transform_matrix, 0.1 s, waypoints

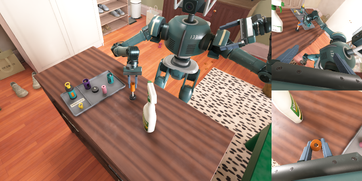R 498 -169 117, 45 23 -86, 46 -89 0, 28. L 266 206 424, 3 -84 -54, -89 -28 37, 110. Base. Camera 1061 153 800, -59 -31 -75, -47 88 0
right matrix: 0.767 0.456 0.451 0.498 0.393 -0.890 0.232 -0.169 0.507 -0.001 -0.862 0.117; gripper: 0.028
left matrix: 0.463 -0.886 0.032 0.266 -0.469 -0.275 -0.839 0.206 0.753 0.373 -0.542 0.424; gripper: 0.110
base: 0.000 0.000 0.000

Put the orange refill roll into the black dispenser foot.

right matrix: 0.772 0.452 0.447 0.498 0.391 -0.892 0.227 -0.169 0.501 -0.001 -0.865 0.104; gripper: 0.023
left matrix: 0.463 -0.886 0.032 0.266 -0.469 -0.275 -0.840 0.206 0.753 0.373 -0.542 0.423
